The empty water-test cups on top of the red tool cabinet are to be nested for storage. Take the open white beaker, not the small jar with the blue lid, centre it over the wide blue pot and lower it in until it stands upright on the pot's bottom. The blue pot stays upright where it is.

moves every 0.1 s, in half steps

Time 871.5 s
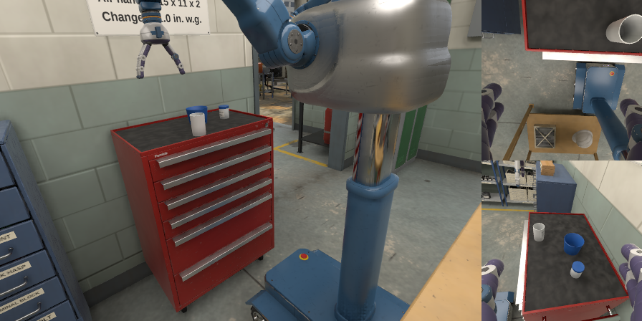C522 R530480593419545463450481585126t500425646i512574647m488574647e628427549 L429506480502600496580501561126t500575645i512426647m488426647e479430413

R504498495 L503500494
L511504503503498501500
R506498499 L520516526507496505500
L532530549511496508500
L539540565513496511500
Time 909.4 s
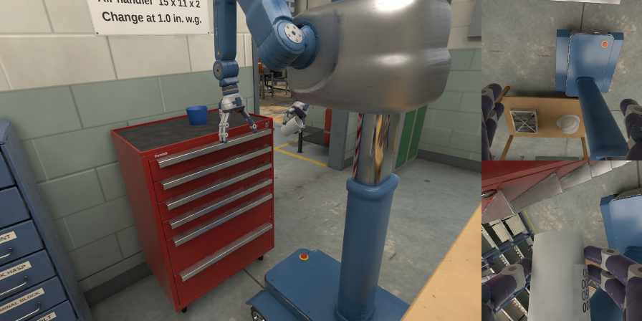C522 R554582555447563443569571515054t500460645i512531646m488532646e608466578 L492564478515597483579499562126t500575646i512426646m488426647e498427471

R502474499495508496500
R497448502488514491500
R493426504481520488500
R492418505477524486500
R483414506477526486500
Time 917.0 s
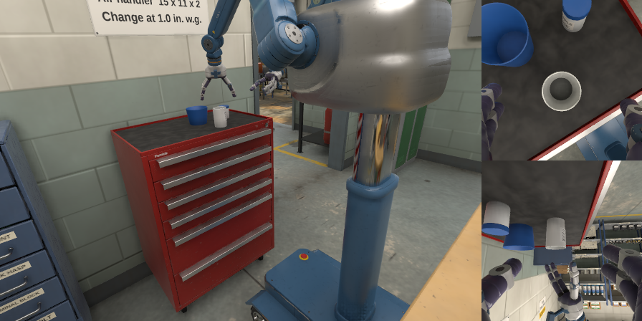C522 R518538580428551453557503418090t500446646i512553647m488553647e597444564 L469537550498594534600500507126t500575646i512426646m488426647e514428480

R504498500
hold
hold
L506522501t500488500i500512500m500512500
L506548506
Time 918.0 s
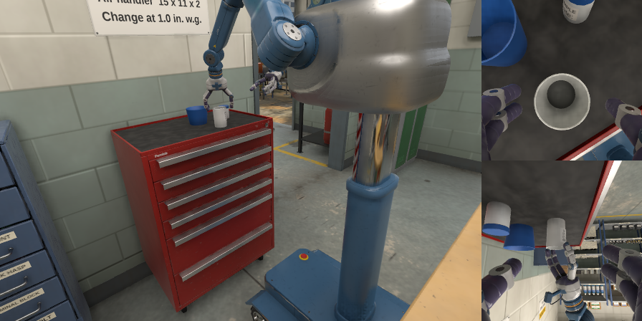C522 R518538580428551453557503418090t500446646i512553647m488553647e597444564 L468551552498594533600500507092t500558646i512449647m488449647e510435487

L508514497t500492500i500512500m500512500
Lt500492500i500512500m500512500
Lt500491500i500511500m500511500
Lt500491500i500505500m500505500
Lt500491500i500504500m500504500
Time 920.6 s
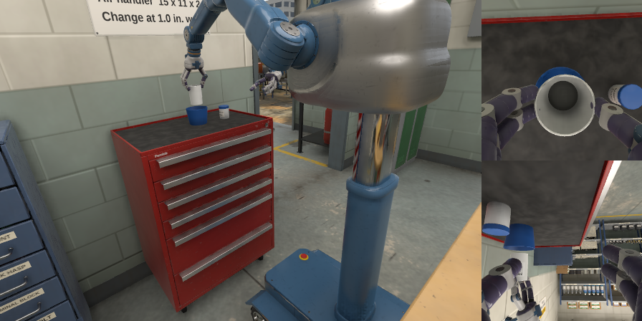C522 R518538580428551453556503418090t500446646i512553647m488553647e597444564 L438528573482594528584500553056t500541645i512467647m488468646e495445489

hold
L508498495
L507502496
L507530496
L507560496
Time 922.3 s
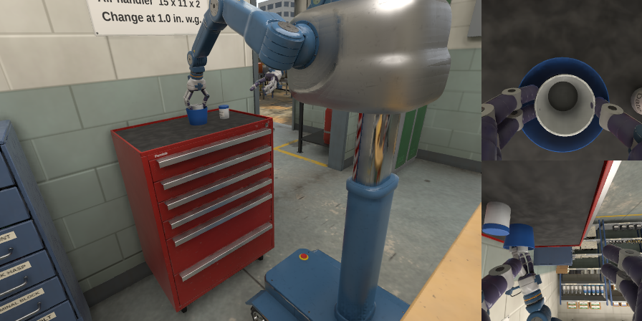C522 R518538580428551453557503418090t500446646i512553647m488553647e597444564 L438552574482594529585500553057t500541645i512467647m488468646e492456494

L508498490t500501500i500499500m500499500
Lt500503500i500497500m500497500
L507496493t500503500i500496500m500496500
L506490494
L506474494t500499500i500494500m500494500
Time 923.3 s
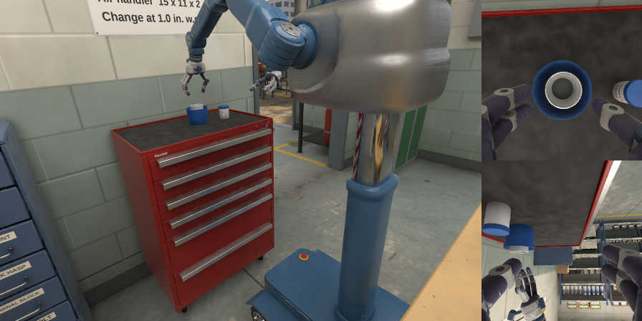C522 R518538580428551453557503418090t500446646i512553647m488553647e597444564 L440531570482594529585500553066t500542645i512459647m488460646e496444489

L529432456
L526446463
L517472478
hold
L503500498
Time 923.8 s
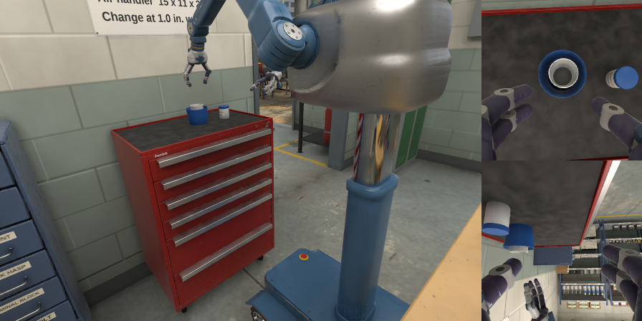C522 R518538580428551453557503418090t500446646i512553647m488553647e597444564 L444522564482594529585500553066t500542645i512459647m488460646e502434482

hold
hold
hold
hold
hold
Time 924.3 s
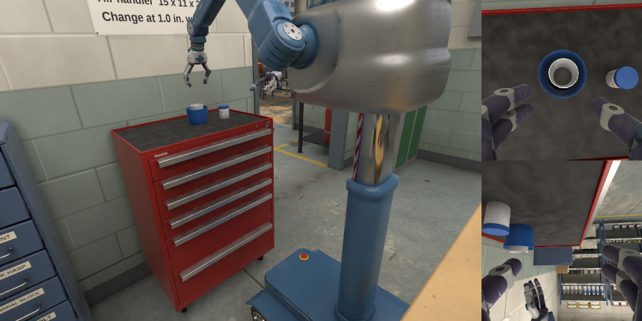C522 R518538580428551453557503418090t500446646i512553647m488553647e597444564 L444522564482594529585500553066t500542645i512459647m488460646e502434482

hold
hold
hold
hold
hold
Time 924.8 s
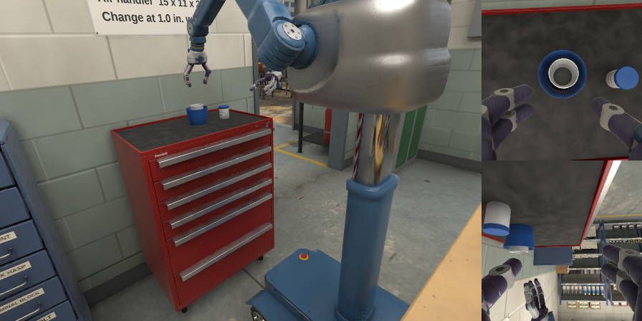C522 R518538580428551453557503418090t500446646i512553647m488553647e597444564 L444523564482594529585500553066t500542645i512459647m488460646e502435482

hold
hold
hold
hold
hold
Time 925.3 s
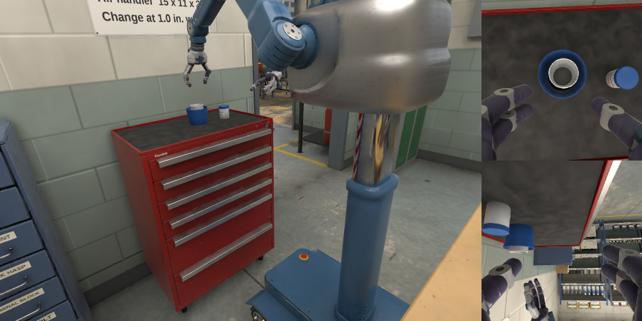C522 R518538580428551453557503418090t500446646i512553647m488553647e597444564 L444523564482594529585500553066t500542645i512459647m488460646e502435482

done
